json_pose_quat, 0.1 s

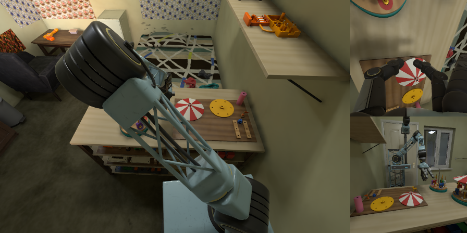R 689 209 167, 30 -3 -95, 95 -11 30, 23, tips 0 -24 176, 30 123 158, 0 22 178, -30 125 157. Camera 15 197 897, 61 -5 -79, -8 -100 0
{"arm": {"position": [0.689, 0.209, 0.167], "rotation": [0.113, 0.737, 0.658, 0.104], "gripper": 0.023, "thumb": [0.000, -0.024, 0.176], "index": [0.030, 0.123, 0.158], "middle": [0.000, 0.022, 0.178], "ring": [-0.030, 0.125, 0.157]}}

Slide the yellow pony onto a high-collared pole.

{"arm": {"position": [0.655, 0.165, 0.145], "rotation": [0.112, 0.738, 0.657, 0.103], "index": [0.030, 0.125, 0.157]}}
